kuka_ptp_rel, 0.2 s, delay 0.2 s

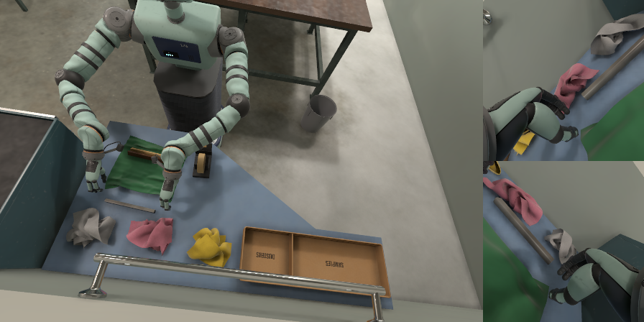R joints 77 46 -52 81 52 -71 75, 739 -171 32, 23 0 -97, 97 0 23, 26, tips 11 19 105, 18 57 105, 3 57 105. L joints 98 37 -82 66 59 -61 87, 765 88 34, 22 0 -97, -97 0 -22, 24, tips 12 -20 105, 18 -57 105, 3 -57 105. Torso joints 118. Base. Camera 961 297 875, -44 5 -90, -12 99 11

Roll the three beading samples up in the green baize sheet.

R: PTP_REL {A1 5.44, A2 -8.27, A3 -0.55, A4 -11.75, A5 0.34, A6 -0.36, A7 -1.23}
R: GRIP(31.2)
R: SET_thumb({thumb_x 0.2, thumb_y -2.0, thumb_z 0.0})
R: SET_index({index_x 0.0, index_y 1.6, index_z -0.1})
R: SET_middle({middle_x 0.0, middle_y 1.2, middle_z 0.4})
L: PTP_REL {A1 2.00, A2 4.49, A3 0.46, A4 6.65, A5 6.08, A6 -5.02, A7 0.94}
L: GRIP(28.0)
L: SET_thumb({thumb_x -0.1, thumb_y 1.5, thumb_z 0.3})
L: SET_index({index_x 0.0, index_y -1.4, index_z 0.0})
L: SET_middle({middle_x 0.3, middle_y -1.1, middle_z 0.0})
